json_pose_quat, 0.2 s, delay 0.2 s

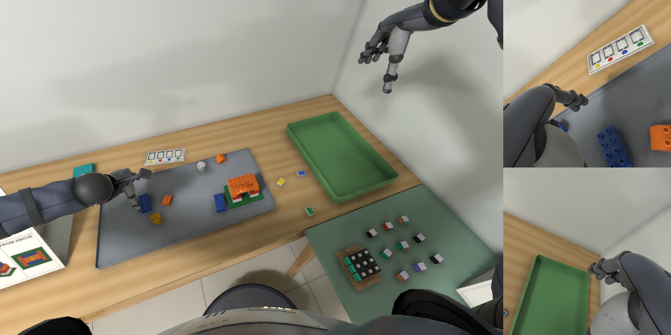R 532 -299 433, 0 0 -100, 100 0 0, 96, tips 15 -12 123, 21 106 124, 4 106 125, -13 107 122, -28 104 102. L 473 345 87, 0 0 -100, -94 -35 0, 96, tips 15 13 123, 24 -106 124, 6 -106 125, -10 -40 66, -22 -39 60. Camera 123 -5 666, 59 -4 -81, -7 -100 0
{"right": {"position": [0.532, -0.299, 0.433], "rotation": [0.000, -0.707, -0.707, 0.000], "gripper": 0.096, "thumb": [0.015, -0.012, 0.123], "index": [0.021, 0.106, 0.124], "middle": [0.004, 0.106, 0.125], "ring": [-0.013, 0.107, 0.122], "little": [-0.028, 0.104, 0.102]}, "left": {"position": [0.473, 0.345, 0.087], "rotation": [0.000, 0.822, -0.570, 0.000], "gripper": 0.096, "thumb": [0.015, 0.013, 0.123], "index": [0.024, -0.106, 0.124], "middle": [0.006, -0.106, 0.125], "ring": [-0.010, -0.040, 0.066], "little": [-0.022, -0.039, 0.060]}}

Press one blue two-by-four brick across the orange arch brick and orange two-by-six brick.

{"left": {"position": [0.474, 0.347, 0.086], "rotation": [0.001, 0.825, -0.565, 0.000], "index": [0.024, -0.105, 0.125], "little": [-0.021, -0.039, 0.060]}}
